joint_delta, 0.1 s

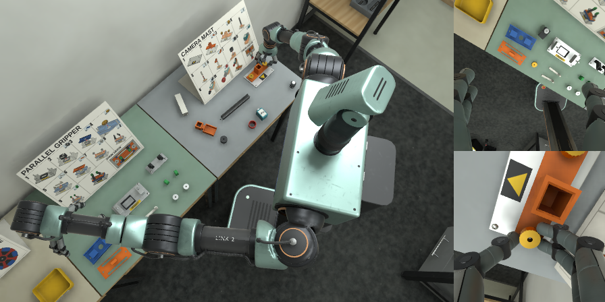R joints -7 50 40 68 -55 -41, 234 -685 34, 0 0 -100, 100 -8 0, 19, tips 0 -20 145, 12 17 146, -12 17 146. L joints 71 8 33 2 -105 83, 694 317 408, 0 0 -100, 0 -100 0, 126, tips 0 75 145, 12 -74 147, -12 -74 147. Torso joints 937. Base. Camera 241 320 1434, 5 -33 -94, -97 -23 3

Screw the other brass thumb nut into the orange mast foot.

R497501505500499564481t500523489i500483493m500482492 L501500498500501500500 B500500500
